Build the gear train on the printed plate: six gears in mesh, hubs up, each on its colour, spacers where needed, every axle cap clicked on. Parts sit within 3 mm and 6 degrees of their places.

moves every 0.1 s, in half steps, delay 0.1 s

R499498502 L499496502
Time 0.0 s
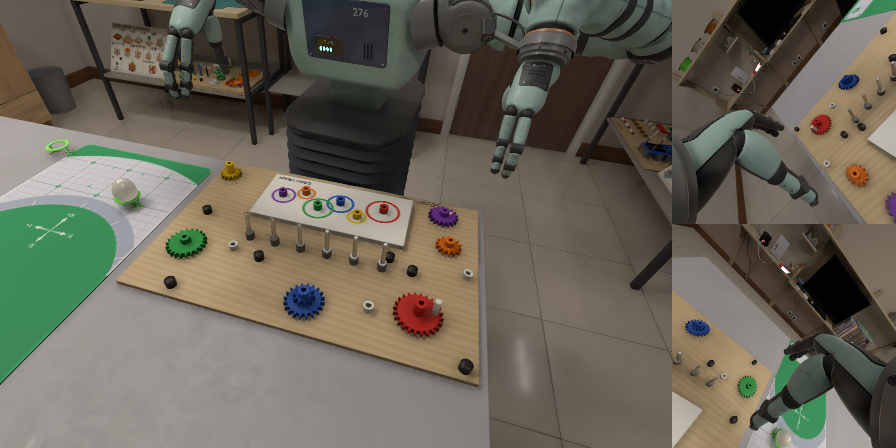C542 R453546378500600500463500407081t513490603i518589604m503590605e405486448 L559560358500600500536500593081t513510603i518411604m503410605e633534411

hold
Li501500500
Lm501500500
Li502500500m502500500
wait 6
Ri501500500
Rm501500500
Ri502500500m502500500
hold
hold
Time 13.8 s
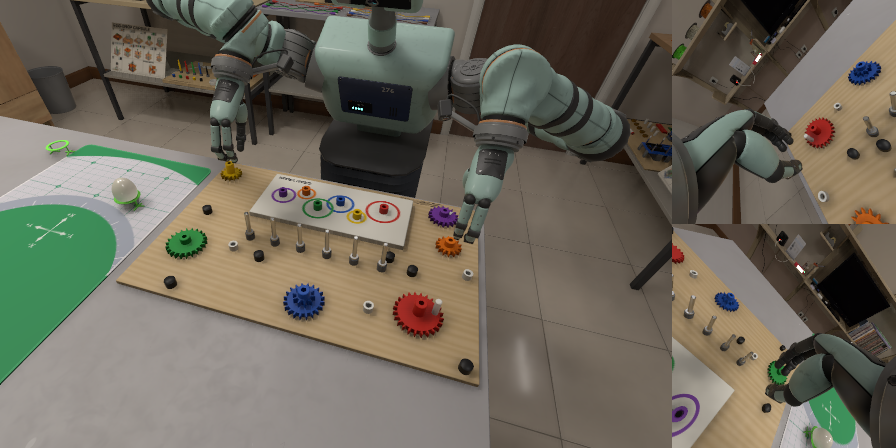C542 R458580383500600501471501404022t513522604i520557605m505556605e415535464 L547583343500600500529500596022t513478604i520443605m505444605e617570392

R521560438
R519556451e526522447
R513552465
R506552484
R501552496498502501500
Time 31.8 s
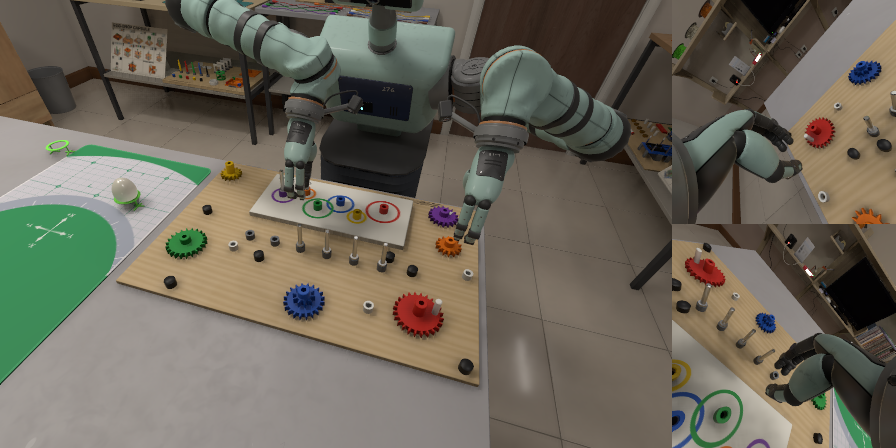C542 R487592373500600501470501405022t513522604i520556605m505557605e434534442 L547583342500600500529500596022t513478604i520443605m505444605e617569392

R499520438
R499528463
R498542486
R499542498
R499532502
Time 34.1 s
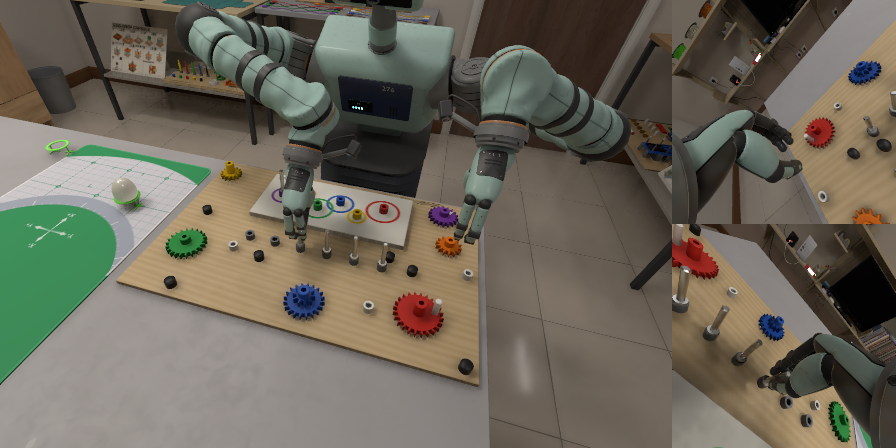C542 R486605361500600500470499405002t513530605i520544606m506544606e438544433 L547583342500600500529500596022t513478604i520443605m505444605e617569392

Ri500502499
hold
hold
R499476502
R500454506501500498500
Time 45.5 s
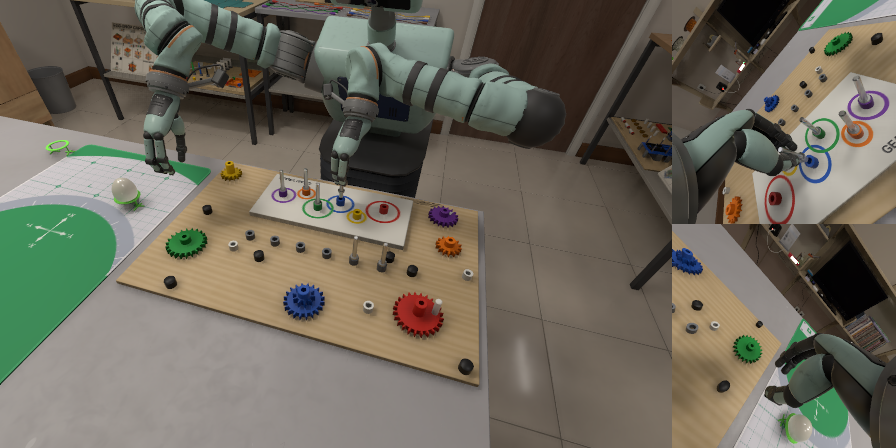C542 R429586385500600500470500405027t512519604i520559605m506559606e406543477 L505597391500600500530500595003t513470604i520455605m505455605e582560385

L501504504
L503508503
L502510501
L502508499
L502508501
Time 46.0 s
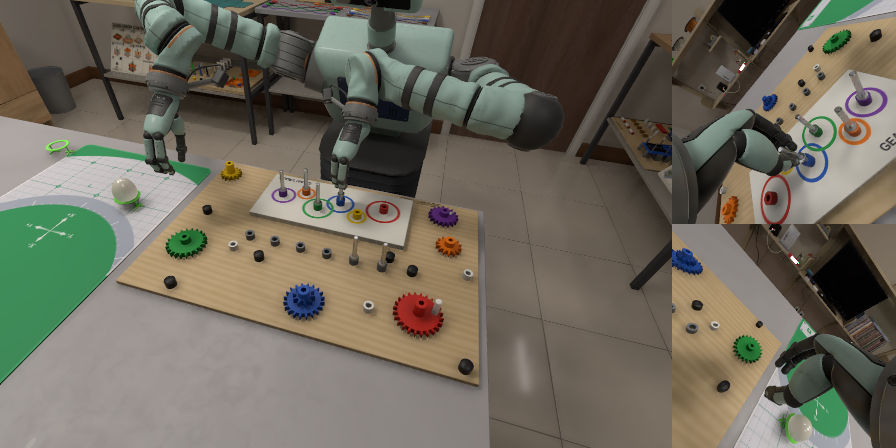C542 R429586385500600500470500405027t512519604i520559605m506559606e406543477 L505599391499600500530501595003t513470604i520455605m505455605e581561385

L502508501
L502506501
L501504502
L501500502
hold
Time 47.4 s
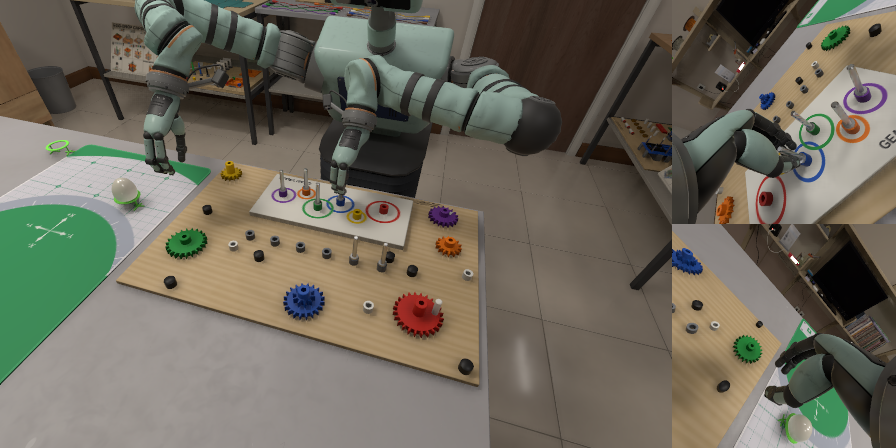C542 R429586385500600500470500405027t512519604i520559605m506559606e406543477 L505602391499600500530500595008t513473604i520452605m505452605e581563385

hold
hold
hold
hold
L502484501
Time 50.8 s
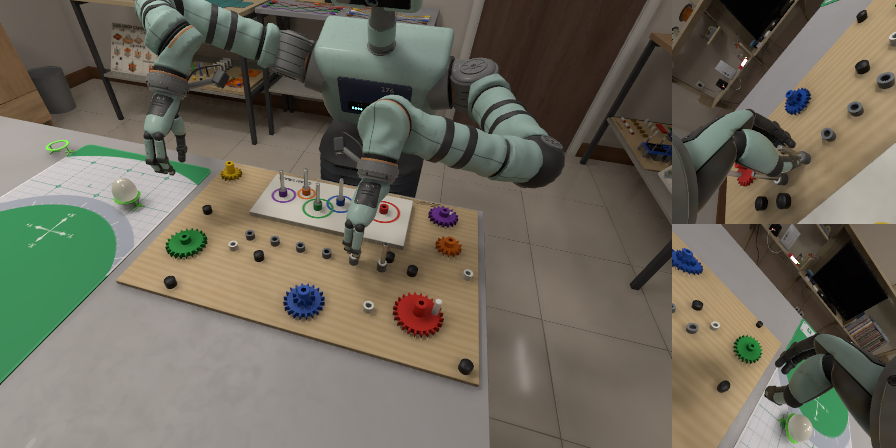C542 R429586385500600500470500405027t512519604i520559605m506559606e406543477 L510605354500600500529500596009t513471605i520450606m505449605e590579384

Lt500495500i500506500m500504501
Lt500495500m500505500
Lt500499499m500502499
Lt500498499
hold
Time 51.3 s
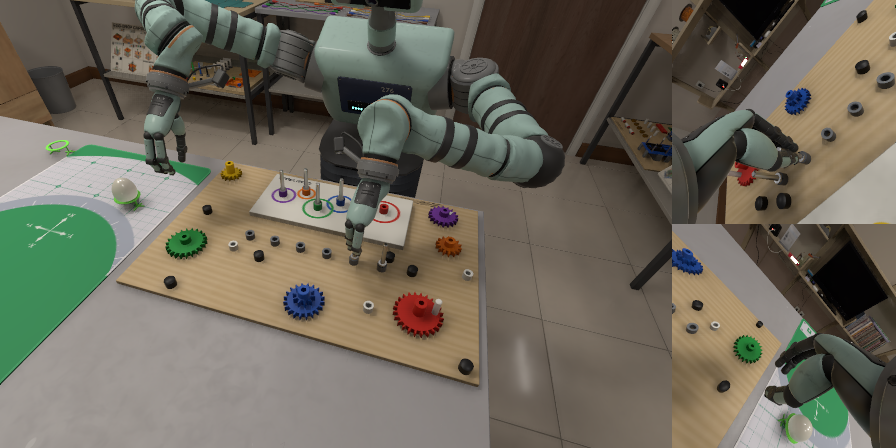C542 R429586385500600500470500405027t512519604i520559605m506559606e406543477 L510605354500600500529500596000t513468605i520457606m506453606e590579384

hold
L501474504498500501500
L500452508
L503446530
L506450557
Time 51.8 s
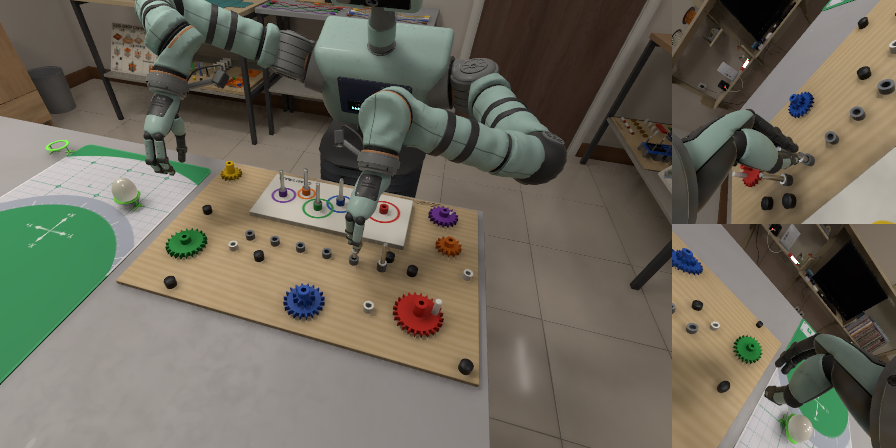C542 R429586385500600500470500405027t512519604i520559605m506559606e406543477 L510600355500600500530500596001t513468605i520457606m506452606e590576384

L507464581
L507480594
L507496590e501478502
L507510575
L505516546
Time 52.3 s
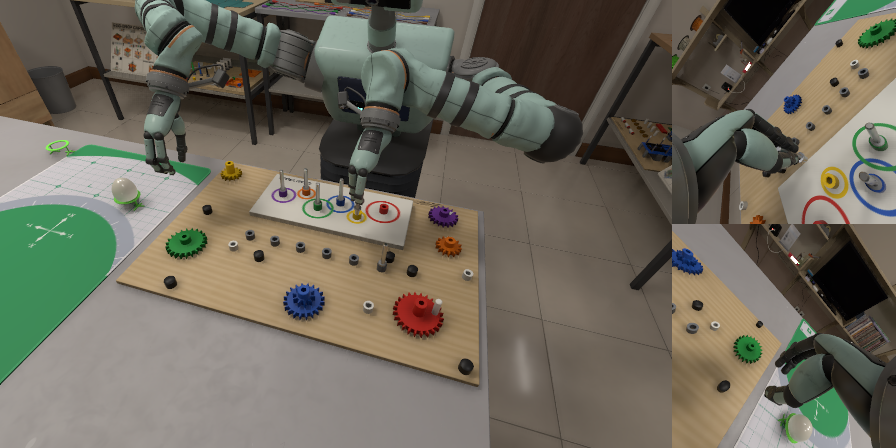C542 R429586385500600500470500405027t512519604i520559605m506559606e406543477 L512593375499600499530502596001t513468605i520457606m506452606e591566385

L502516520
L502510506
hold
hold
L501496504
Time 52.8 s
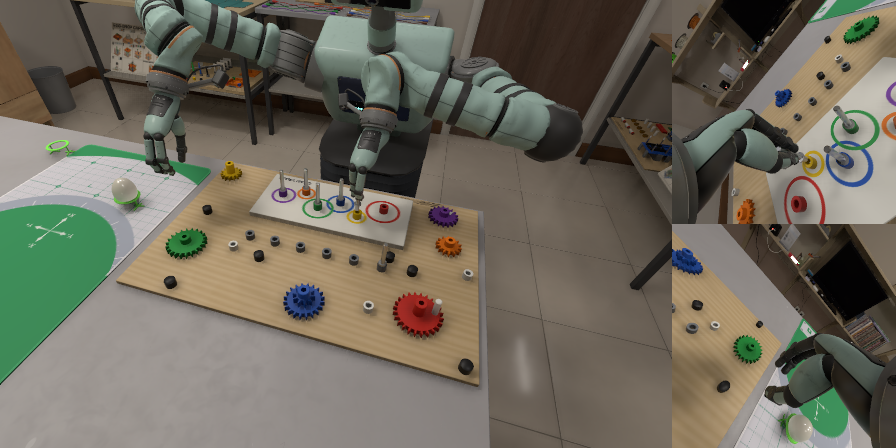C542 R429586385500600500470500405027t512519604i520559605m506559606e406543477 L512597381500600500529501596001t513468605i520457606m506452606e591566385

hold
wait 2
L504498501
L504500501
L504504501
L502508501
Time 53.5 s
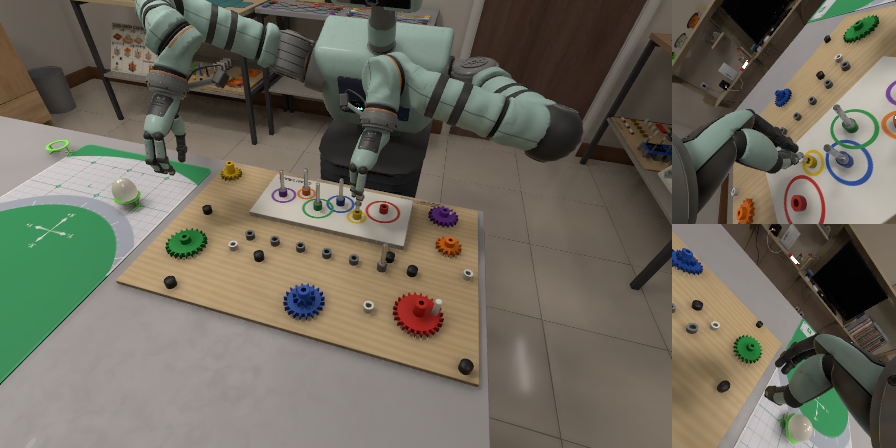C542 R429586385500600500470500405027t512519604i520559605m506559606e406543477 L513597381500600500529500596001t513468605i520457606m506452606e591566385

L501508502
L501508502
L503508503
L503508503
L501506502
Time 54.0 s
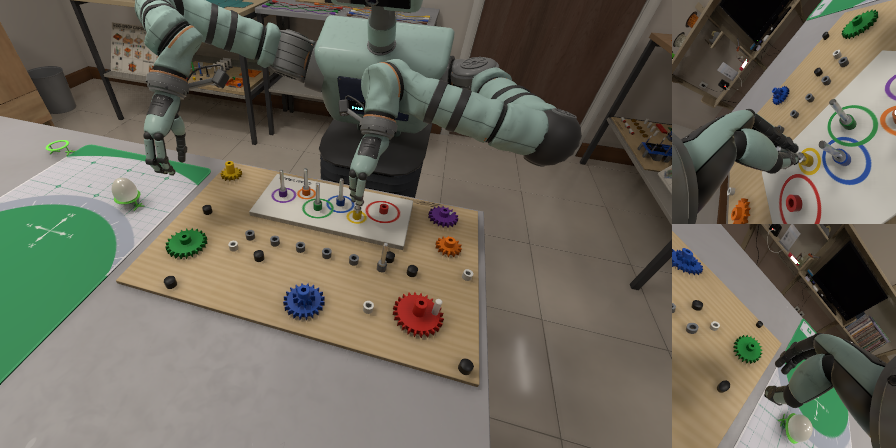C542 R429586385500600500470500405027t512519604i520559605m506559606e406543477 L513600381500600500530500596001t513468605i520457606m506452606e591568385

L501504502
hold
hold
hold
Lt500499500i499500500m500501500
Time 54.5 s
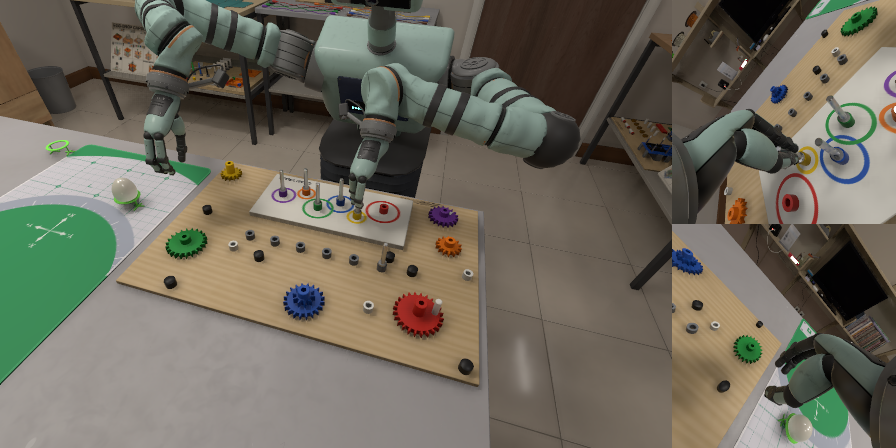C542 R429586385500600500470500405027t512519604i520559605m506559606e406543477 L513602381500600500529501596000t513468605i520457606m506452605e591569385

Lt500501500i500499500m500501500
Lm500499500
Lt500502500i500498501m500498500
Lt500502500i500496501m500497500
Lt500503500i500495501m500496500
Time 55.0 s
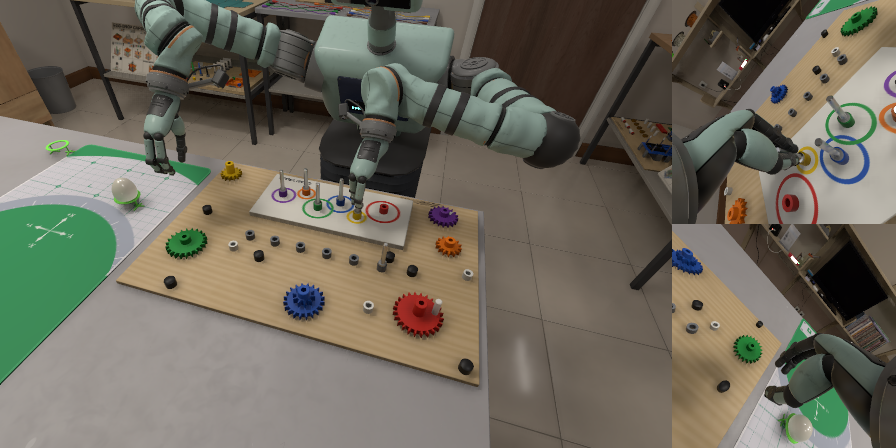C542 R429586385500600500470500405027t512519604i520559605m506559606e406543477 L513602381500600500529500596003t513470605i520457606m506451606e591569385

Lt500508500i500486499m500492500
Li500484499
Li500487500
Li500496500m500499500
hold
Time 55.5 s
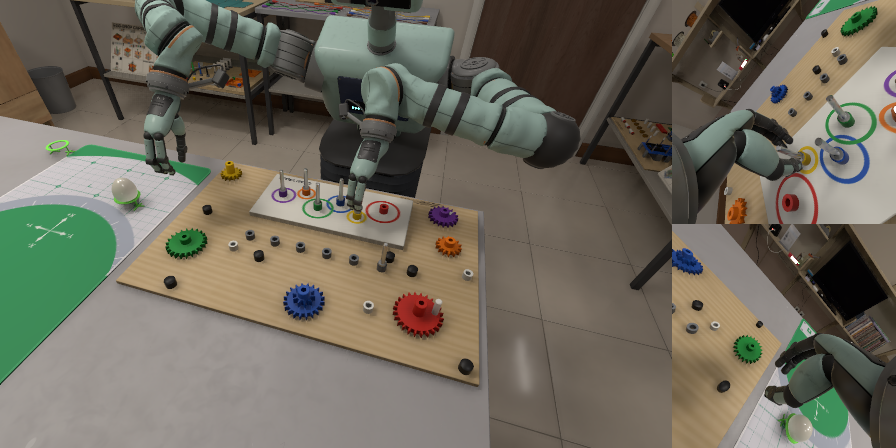C542 R429586385500600500470500405027t512519604i520559605m506559606e406543477 L513602381500600500529500596023t513477605i520441606m506443606e591569385

hold
L501484502501502498500
L501462502i500501500
L502440501500500500500
L502430501e497464505
L507436488e501478504
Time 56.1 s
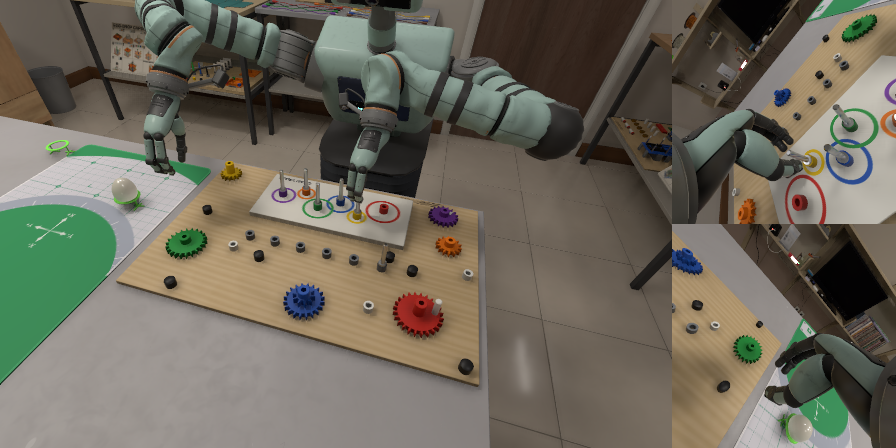C542 R429586385500600500470500405027t512519604i520559605m506559606e406543477 L513595381501600500530500595022t513478605i520443606m506444606e591563385

L513456467e509498502
L521482444e518526497
L528502423e522548496
L531518414
L532528416
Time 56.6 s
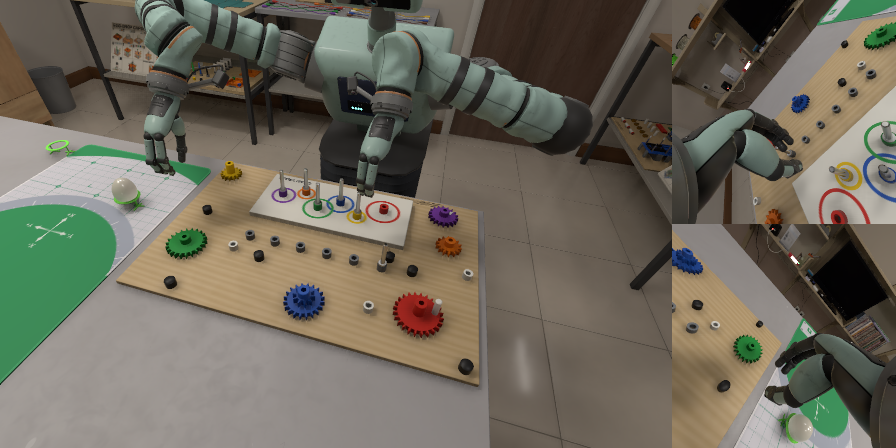C542 R429586385500600500470500405027t512519604i520559605m506559606e406543477 L516586369501600501530499595022t513478605i520443606m506444606e595564385

L529536427
L521538444
L513542467
L507548488
L502544499
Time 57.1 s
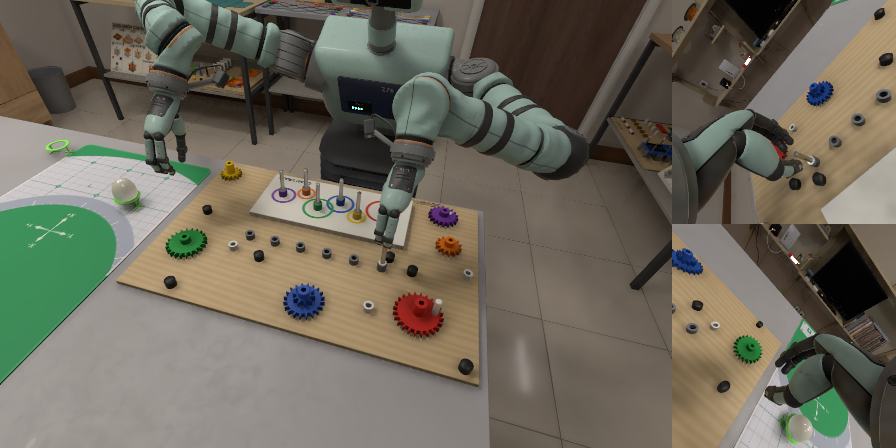C542 R429586385500600500470500405027t512519604i520559605m506559606e406543477 L522597351501600501530499595022t513478605i520443606m506444606e599577386

L501532502
L501518504
L501506504
hold
hold
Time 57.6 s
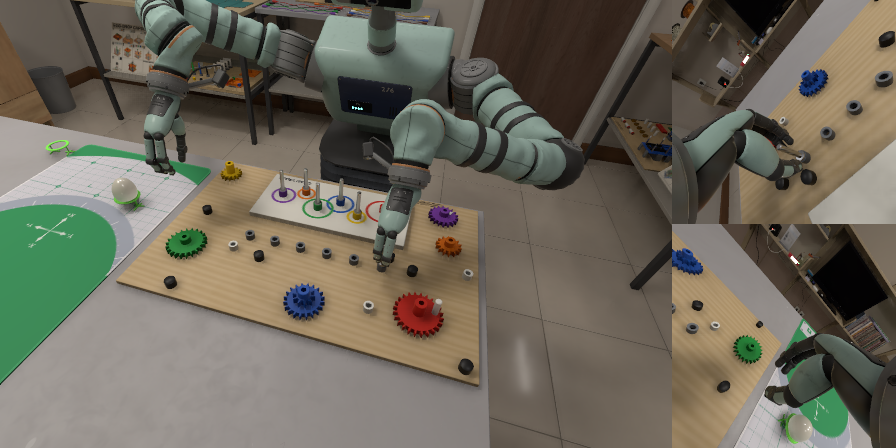C542 R429586385500600500470500405027t512519604i520559605m506559606e406543477 L522605351501600500530499595022t513478605i520443606m506444606e600582386

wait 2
L501496502
Lt500496500i500504500m500504500
Lt500494500i500506500m500506500
L501496502i500506500
Lt500494500i500507500m500506500
Lt500495500i500506500m500506500
Lt500495500i500507500m500506500
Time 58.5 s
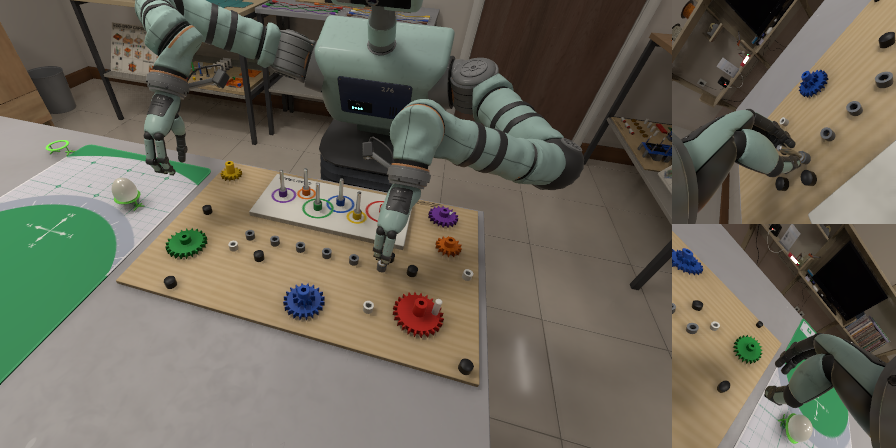C542 R429586385500600500470500405027t512519604i520559605m506559606e406543477 L522605351501600500530500595010t513472605i520450606m506450606e600582386

Lt500495499i500507499m500506499
Li500505499m500503499
Lt500497499i500502499m500501499
hold
hold
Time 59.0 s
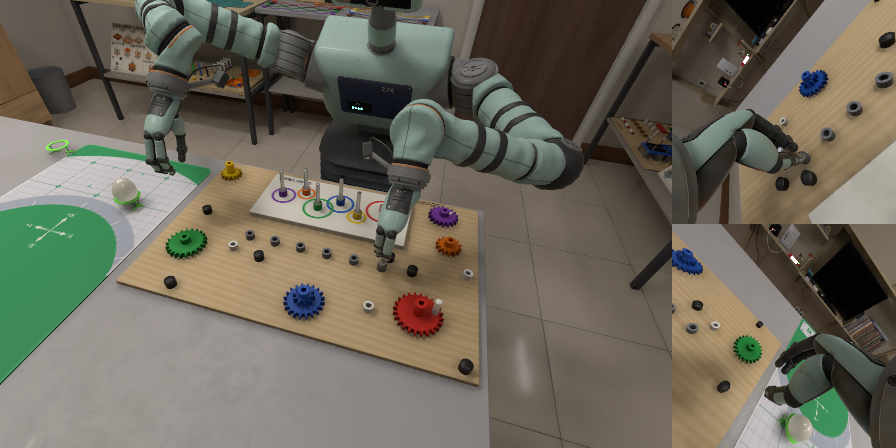C542 R429586385500600500470500405027t512519604i520559605m506559606e406543477 L522605351501600500530500595001t513469605i520456606m506455606e600582386

L501476502499500502500
L502456506
L504450528
L506452550
L509462572
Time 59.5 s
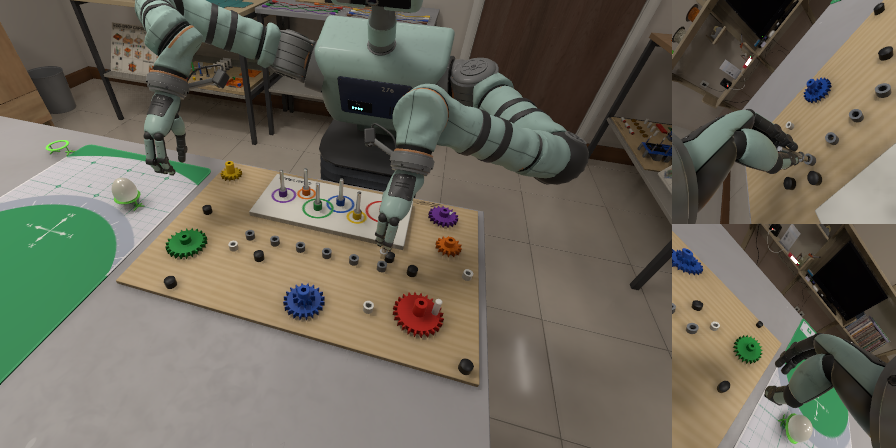C542 R429586385500600500470500405027t512519604i520559605m506559606e406543477 L522598353499600500530501595001t513469605i521455606m506454606e601577386

L509476589
L512488597e512472505
L512496597e507474504
L508504585e502480501
L508512569e498486501
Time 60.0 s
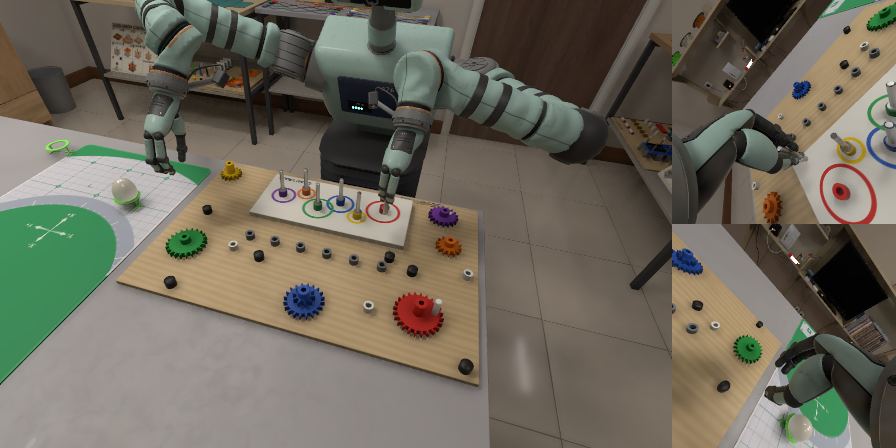C542 R429586385500600500470500405027t512519604i520559605m506559606e406543477 L525593376499600499530502595001t513469605i521455606m506454606e605567387

L505516540
L503514518
L500508508
hold
hold
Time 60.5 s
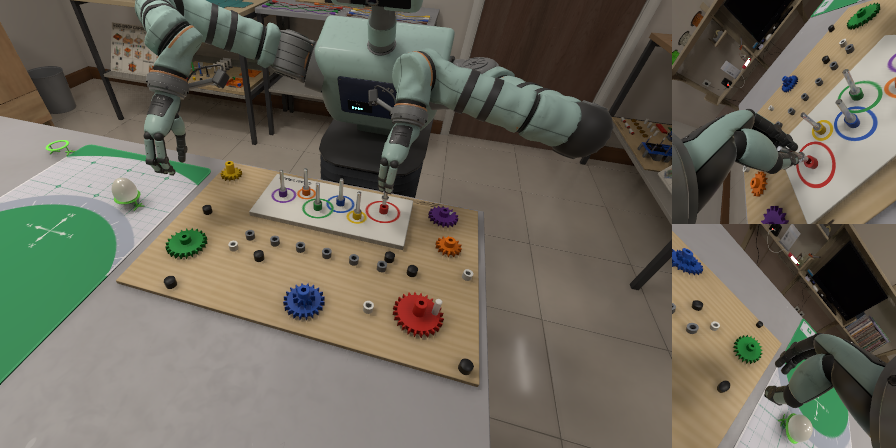C542 R429586385500600500470500405027t512519604i520559605m506559606e406543477 L526597386499600500530501595001t513469605i521455606m506454606e604565387

hold
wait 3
L504498501
L504500501
L504504501
L502508501
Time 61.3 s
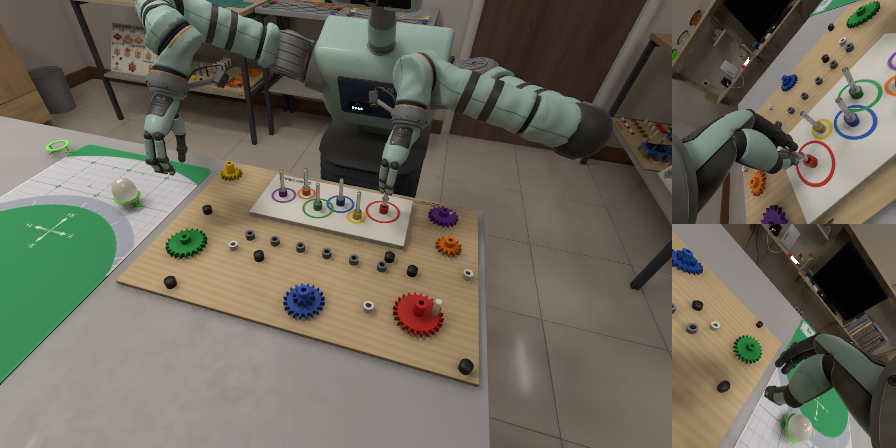C542 R429586385500600500470500405027t512519604i520559605m506559606e406543477 L527597385500600500530500595001t513469605i521455606m506454606e605566387

L501508502
L501508502
L501508502
L501508504
L501506504
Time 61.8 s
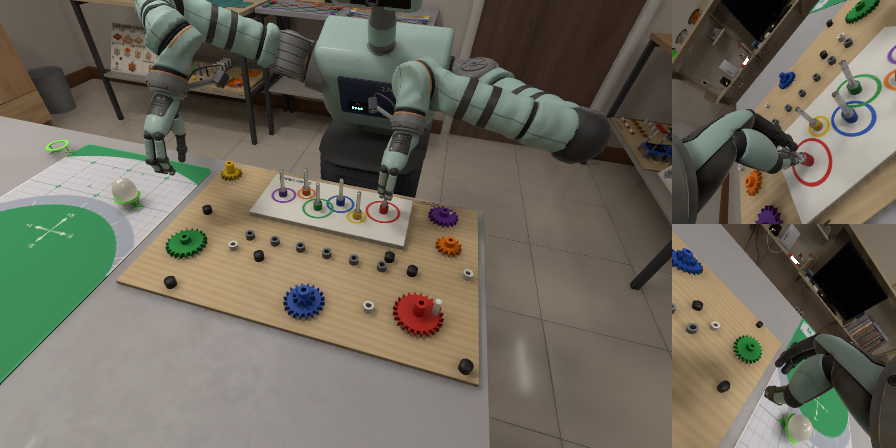C542 R429586385500600500470500405027t512519604i520559605m506559606e406543477 L527600385500600500530500595001t513469605i521455606m506454606e605568387

L501504502
hold
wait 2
Lt500499500i500501500
Lt500501500i500501500m500501500
Li500499500m500499500
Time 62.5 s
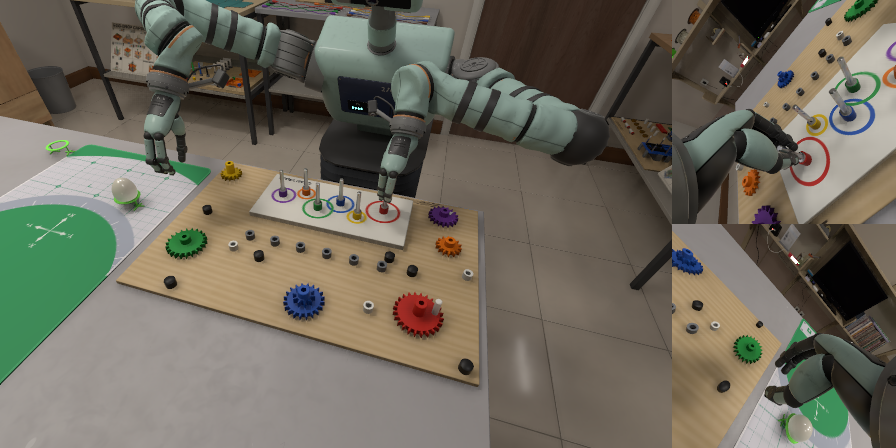C542 R429586385500600500470500405027t512519604i520559605m506559606e406543477 L526602385500600500530500595002t513469605i521455606m506454606e605569387

Lt500502500i500498500m500498500
Lt500502500i500497500m500497500
Lt500503500i500496500m500496500
Lt500508500i500490500m500491500
hold
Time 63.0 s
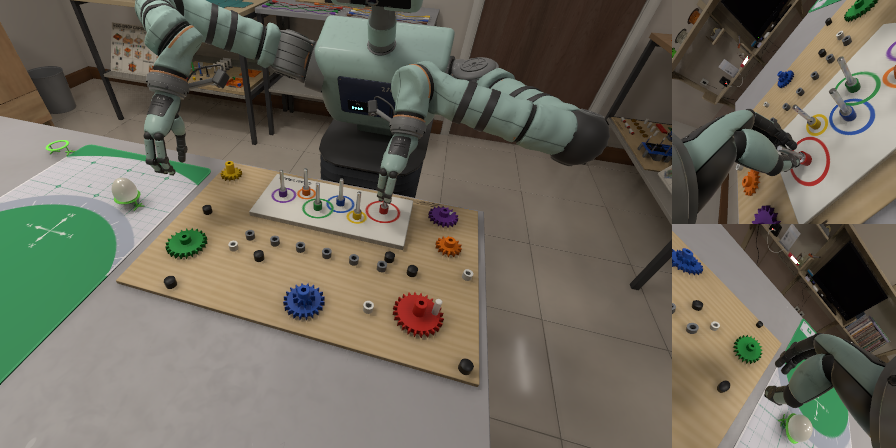C542 R429586385500600500470500405027t512519604i520559605m506559606e406543477 L526602385500600500530500595008t513472605i521452606m506451606e605569387

Li499493500
hold
hold
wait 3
L504492499t500502500i500497500m500497500
L507480494
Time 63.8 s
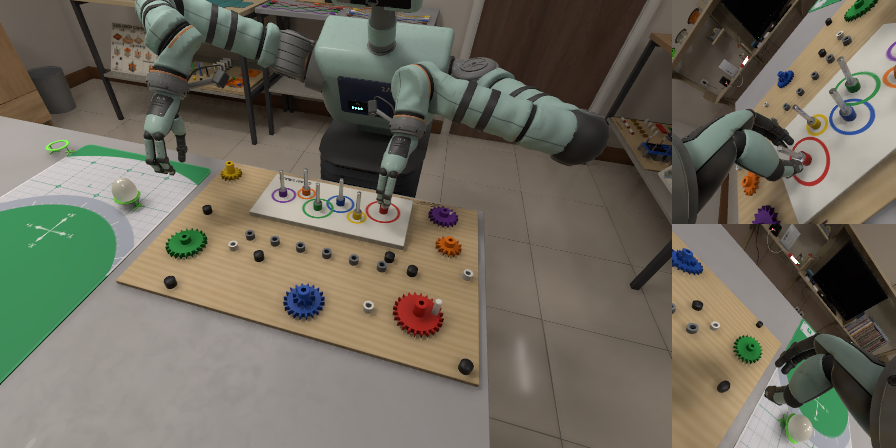C542 R429586385500600500470500405027t512519604i520559605m506559606e406543477 L527602385500600500530500595022t513478605i520444606m506444606e605569387

L521476479
L541484457
L557492438
L563498430e557536525
L565502429499500498500e553536526
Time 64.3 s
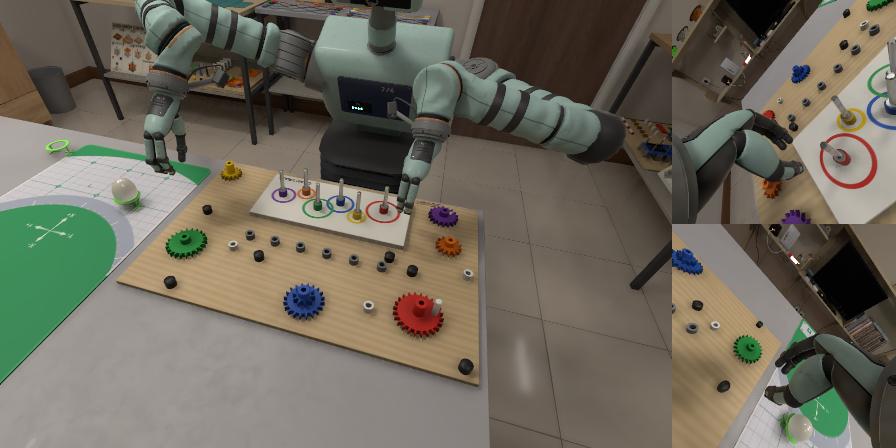C542 R429586385500600500470500405027t512519604i520559605m506559606e406543477 L536598374499600500530500595027t513480605i520441606m506441606e615570391

L565506429
L563508430
L563512430
L558514435
L549518446
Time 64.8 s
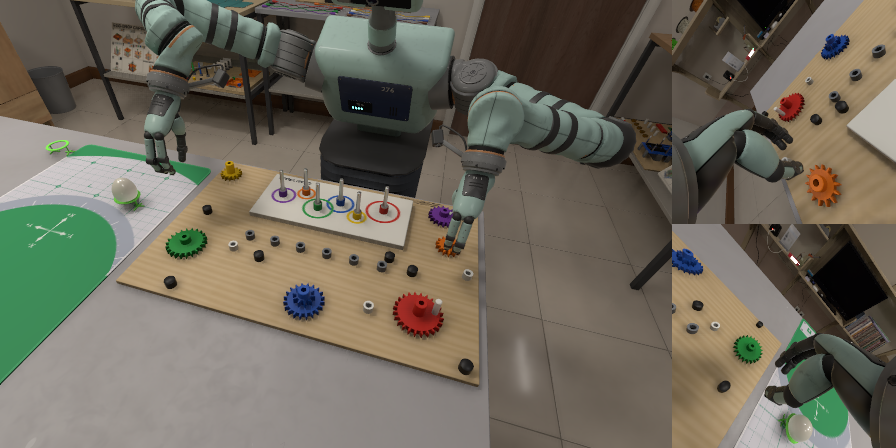C542 R429586385500600500470500405027t512519604i520559605m506559606e406543477 L553601354500600501530499595027t513480605i520441606m506441606e628577398

L533518463
L518516482
L505514496
L501510502
L501508502
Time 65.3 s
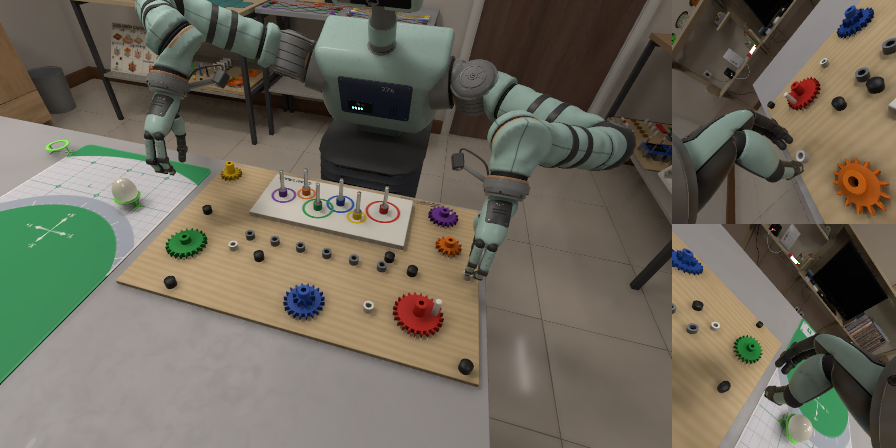C542 R429586385500600500470500405027t512519604i520559605m506559606e406543477 L559607346500600500530500595027t513480605i520441606m506441606e632580401

L501504502
hold
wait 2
L501498502
hold
hold
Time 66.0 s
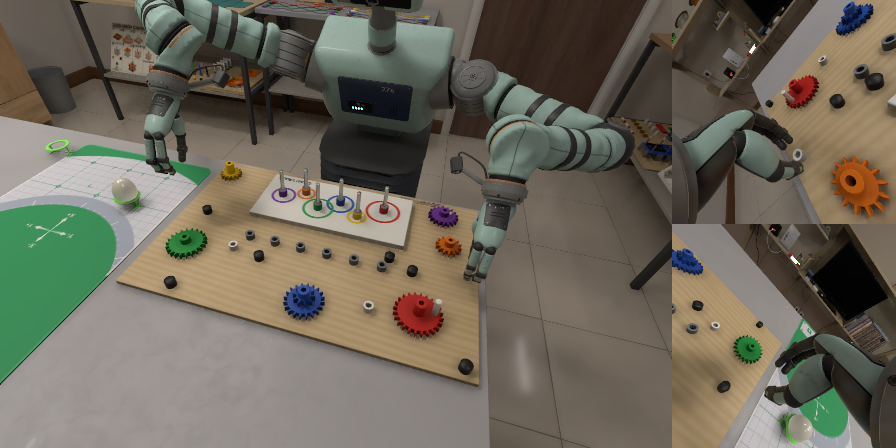C542 R429586385500600500470500405027t512519604i520559605m506559606e406543477 L559608346500600500530500595027t513480605i520441606m506441606e632581401

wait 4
L499496502
hold
hold
hold
L501504502
L499512502501500502500
